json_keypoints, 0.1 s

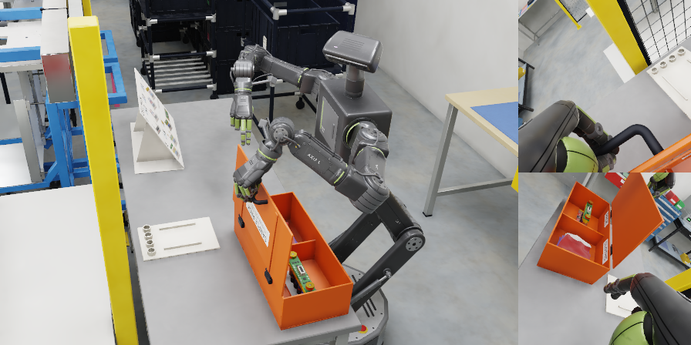R 386 -52 252, 0 0 -100, 24 97 0, 96, tips 15 -12 123, 24 106 124, 7 106 126, -10 40 66, -22 39 60. L 474 405 313, -14 -1 -99, -99 -10 14, 0, tips 15 -41 123, 24 -49 125, 6 -48 123, -10 -43 56, -22 -42 51. Base. Camera 775 1671 1257, -21 -81 -55, -97 23 3
{"right": {"points": [386.2, -51.3, 372.0, 372.7, -108.2, 252.2, 400.1, 4.5, 251.7], "thumb": [14.9, -12.4, 122.9], "index": [24.0, 106.1, 124.2], "middle": [6.8, 106.1, 125.5], "ring": [-9.8, 40.2, 65.8], "little": [-21.6, 39.1, 59.5]}, "left": {"points": [490.1, 406.3, 431.7, 464.0, 403.8, 314.2, 483.7, 405.7, 311.5], "thumb": [15.4, -41.3, 123.1], "index": [24.1, -49.3, 125.4], "middle": [5.5, -47.8, 122.9], "ring": [-10.4, -42.8, 55.9], "little": [-21.9, -41.7, 51.0]}, "base": [0.0, 0.0, 0.000]}

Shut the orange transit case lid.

{"right": {"points": [385.9, -51.2, 372.0, 372.5, -108.2, 252.3, 399.8, 4.6, 251.8], "thumb": [15.2, -11.9, 123.0], "index": [23.9, 106.1, 124.3], "middle": [6.7, 106.3, 125.5], "ring": [-9.8, 40.2, 65.6], "little": [-21.4, 39.1, 59.7]}, "left": {"points": [474.5, 404.8, 435.0, 447.0, 401.8, 317.8, 466.7, 403.5, 314.9], "thumb": [17.1, -56.4, 116.4], "index": [20.4, -39.4, 121.2], "middle": [5.3, -44.1, 120.8], "ring": [-10.6, -43.1, 55.7], "little": [-21.5, -41.7, 51.0]}, "base": [-0.2, 0.1, 0.000]}
